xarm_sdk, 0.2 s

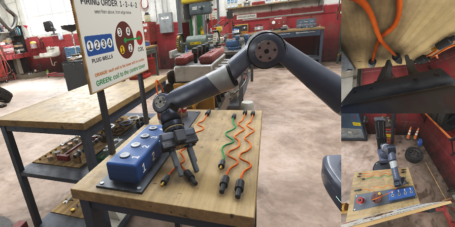R 589 106 825, -33 62 -71, -88 -48 0, 38. Camera 488 740 1221, 20 -93 -32, -98 -17 -10
arm.set_servo_cartesian([589.1, 105.5, 824.8, -179.7, 44.9, -61.3])
arm.set_gripper_position(296)

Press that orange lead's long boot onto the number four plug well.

arm.set_servo_cartesian([588.2, 106.8, 816.4, -179.6, 44.8, -61.3])
